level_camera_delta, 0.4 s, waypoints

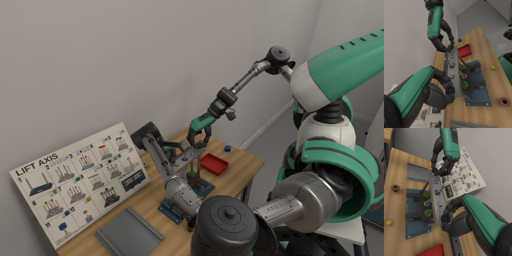R 37 515 730, 0 100 1, -98 0 -21, 20, tips 15 29 124, 23 64 125, 7 64 125, -10 41 57, -22 41 51. L -80 513 586, -2 100 0, -28 -1 -96, 20, tips 16 -30 124, 24 -65 125, 6 -65 125, -10 -41 57, -22 -41 52. Base. Camera 1498, 1 51 86, 100 -1 0

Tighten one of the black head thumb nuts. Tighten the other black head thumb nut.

R497498499499594502485t503518494i499492498m500491497r500502499l501499500 L500500501499581499485t500478492i498512496m500510496r500498499l500500500 B500500500
